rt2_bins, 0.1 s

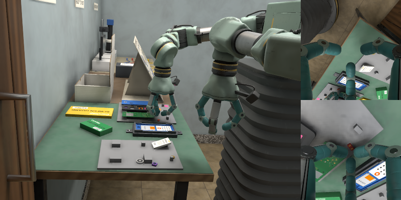R 468 -81 891, 0 0 -100, -23 97 0, 12, tips 0 -14 133, 12 7 133, -12 7 133. L 358 214 965, 0 0 -100, 47 88 0, 36, tips 0 26 133, 22 -13 133, -22 -13 133. Base. Camera 599 846 1235, -10 -95 -29, -99 8 7

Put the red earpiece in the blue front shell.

0 128 128 124 128 128 128 232 128 128 128 128 128 128 128 128 128 128 128 128 128 128 128 191 128 128 128 128 128 128 128 128 128 128 128 128
